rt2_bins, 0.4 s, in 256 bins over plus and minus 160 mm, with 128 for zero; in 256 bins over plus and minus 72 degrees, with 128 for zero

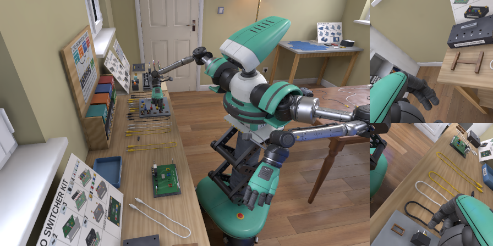R 301 -531 57, 0 0 -100, 35 94 0, 16, tips 15 25 124, 15 69 125, 6 43 74, -10 40 66, -21 39 60. L 420 430 203, 1 0 -100, -92 -39 -1, 22, tips 15 -28 124, 24 -65 125, 7 -65 125, -10 -40 66, -21 -39 59. Base. Camera 855 728 805, -43 -72 -54, -86 51 1

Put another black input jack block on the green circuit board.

0 128 128 113 128 127 128 211 128 128 128 128 128 128 128 128 128 128 128 128 128 128 128 128 128 128 128 128 128 197 128 128 128 128 128 128 128 128 128 128 128 128 128 128 128 128 128 128
